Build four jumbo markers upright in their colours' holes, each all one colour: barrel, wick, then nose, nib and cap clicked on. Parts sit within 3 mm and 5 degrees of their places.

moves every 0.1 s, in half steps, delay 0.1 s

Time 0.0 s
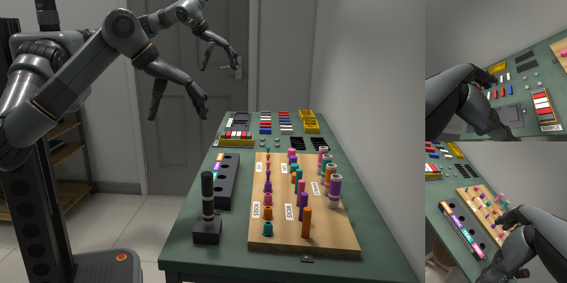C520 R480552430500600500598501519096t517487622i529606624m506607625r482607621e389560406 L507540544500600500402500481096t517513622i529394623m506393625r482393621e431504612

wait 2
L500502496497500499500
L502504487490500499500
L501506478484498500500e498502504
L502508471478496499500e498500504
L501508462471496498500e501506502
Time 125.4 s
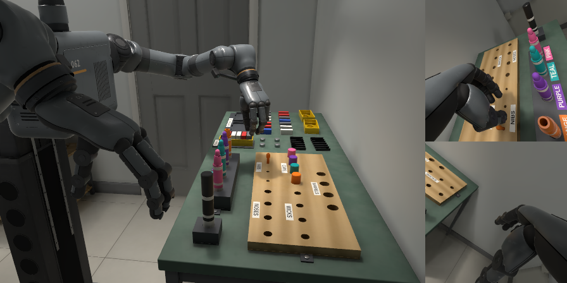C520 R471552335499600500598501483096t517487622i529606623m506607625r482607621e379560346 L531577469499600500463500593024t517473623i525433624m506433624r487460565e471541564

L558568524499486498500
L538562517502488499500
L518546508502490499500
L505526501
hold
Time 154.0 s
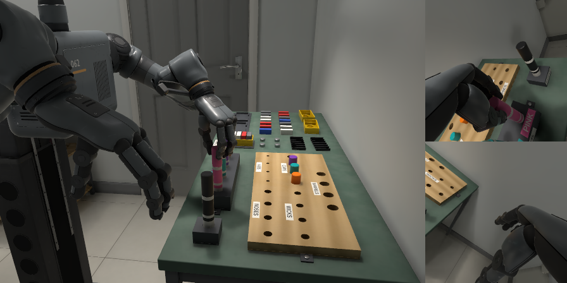C520 R471552335499600500598501483096t517487622i529606623m506607625r482607621e378560346 L503575425503600499432503573020t517474623i525437625m506437625r486457556e480562528

L511450507t500509500i501489500m500489500r500501505
L528446516t500507500r500502506
L555462531r500502506
L578488542r500501505
L587510549501500502500r500500504
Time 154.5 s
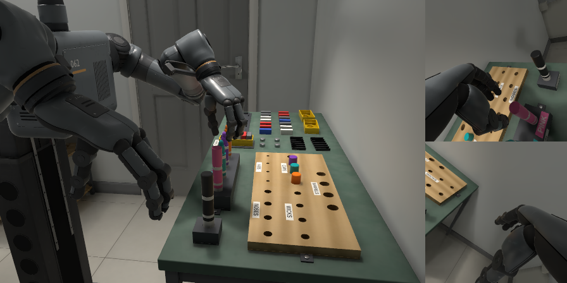C520 R471552335499600500598501483096t517487622i529606623m506607625r482607621e378560346 L509563429503600499432503573039t517481623i526426625m506426625r487460563e483557529

L587524549
L583532547
L579538544
L579544544
L578550542
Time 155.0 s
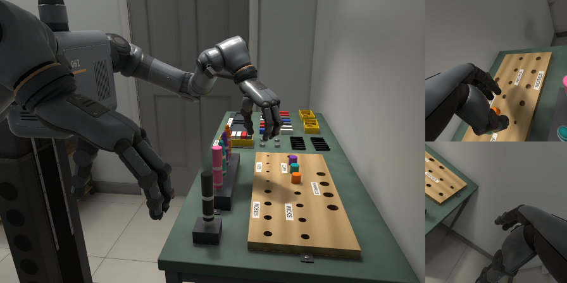C520 R471552335499600500598501483096t517487622i529606623m506607625r482607621e378560346 L532570442501600499432501573040t517482623i526425625m506425625r487460566e481556537

L575554542500500500500
L572556539
L565562536500498500500
L555564531
L535556521500500500500
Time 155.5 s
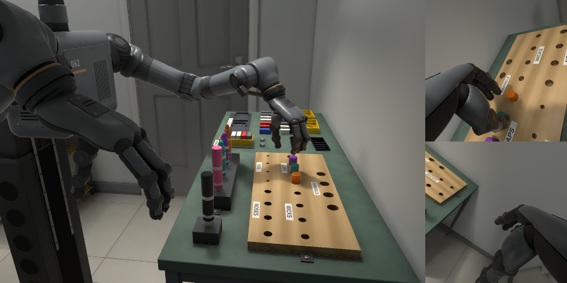C520 R471552335499600500598501483096t517487622i529606623m506607625r482607621e378560346 L553585453500600499432501573040t517482623i526425625m506425625r487460566e480558538

L518542511
L506522503
hold
hold
hold
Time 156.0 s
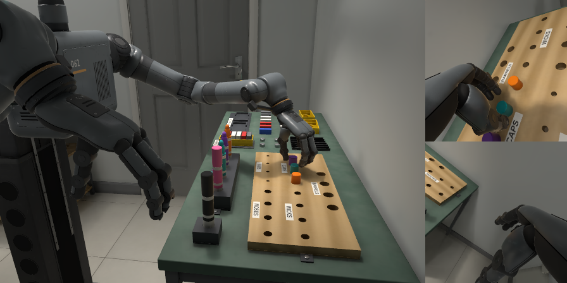C520 R471552335499600500598501483096t517487622i529606623m506607625r482607621e378560346 L558595455500600499432500573040t517482623i526425625m506425625r487460566e479559537

hold
L500514500501500502500t500495500i499505500m500505500
L500528500
L500528500i499506500m500505500
L500520500t500496500i499506500m500505500
Li499506500m500505500
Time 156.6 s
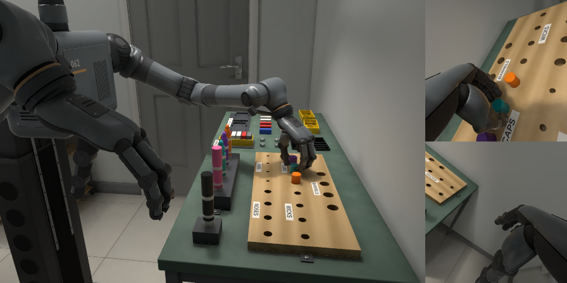C520 R471552335499600500598501483096t517487622i529606623m506607625r482607621e378560346 L558599456499600500432500573031t517477623i526431625m506430625r487460566e479561537

L497504499t500496500i499506500m500505500
Lt500496500i499506500m500505500
Lt500496500i500502500m500505500
Lt500501500i500503499m500501499
L501498502t501489497i499508497m500506497r500500499
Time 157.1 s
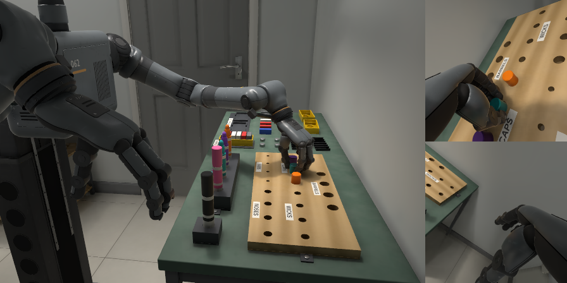C520 R471552335499600500598501483096t517487622i529606623m506607625r482607621e378560346 L558600455499600500432500573020t517473624i525437625m506437625r487460566e478561536

L501490502t502479494i499512496m500510496r500500497
L500476500t502477493i499512496m500510496
L498460501i499513496m500510496r500500497
L496450500r500500497
L479442496t503478493r500500497
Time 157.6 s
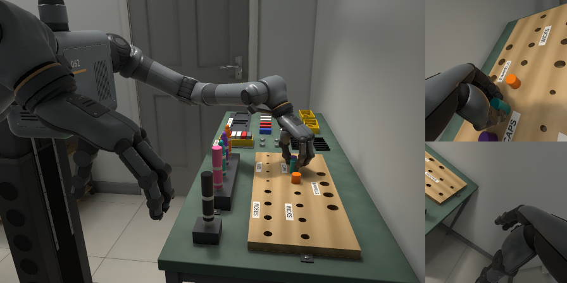C520 R471552335499600500598501483096t517487622i529606623m506607625r482607621e378560346 L558596455499600500432500573016t516471623i525439625m506438624r487460563e479560537

L459438489r500500497e502484520
L444434487
L435432484500500500500t503475491i499514495m500511495r500499497
L430434483499500498500t504472489i499515494m500513494
L427438482t504469487i499517493m500514493
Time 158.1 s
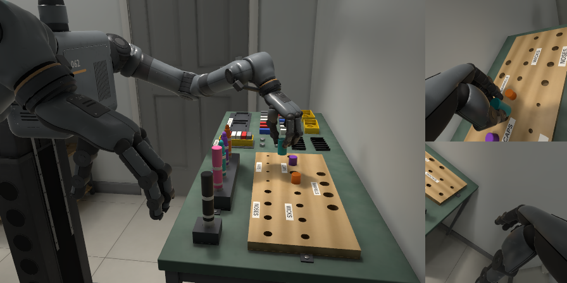C520 R471552335499600500598501483096t517487622i529606623m506607625r482607621e378561346 L546578453500600500432500573016t516471623i525439625m506438624r487460559e480556541

L423442480t504470488r500499499
L421448479
L416454479500500500500r500499499
L413464479
L413478479498500501500
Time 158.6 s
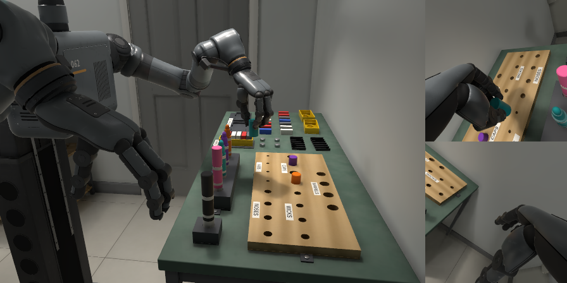C520 R471552335499600500598501483096t517487622i529606623m506607625r482607621e378561346 L525563447502600499432502573015t516471623i525439625m506438624r487458557e480555543

L419494480
L438508485500500500500
L459514489
L481510495
L495504499t503476491i499514495m500511495r500499500
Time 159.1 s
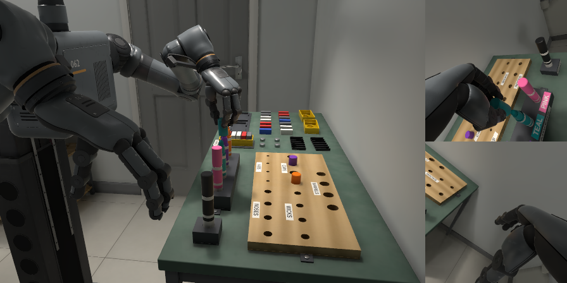C520 R471552335499600500598501483096t517487622i529606623m506607625r482607621e378561346 L506562443503600498431503573015t516471623i525439625m506438624r486458556e479557542

Lt503479493i499513496m500510496
hold
Lt503475491i499515495m500512495
L502504499501500502500t504471489i499517493m500513494
L503512498500500504500m500514494
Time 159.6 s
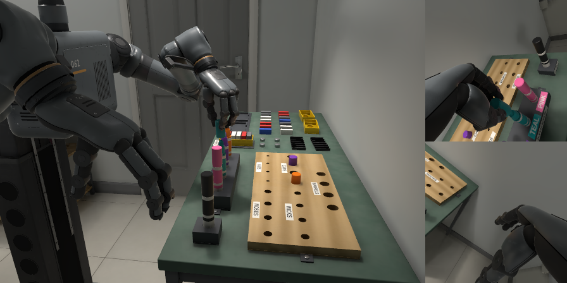C520 R471552335499600500598501483096t517487622i529606623m506607625r482607621e378561346 L505562443502600498431503573016t517471623i525439625m506438624r486457556e479558541

L502526499500500504500t504471488i499518493
L501536502
L501540502
L500540500
L500538500
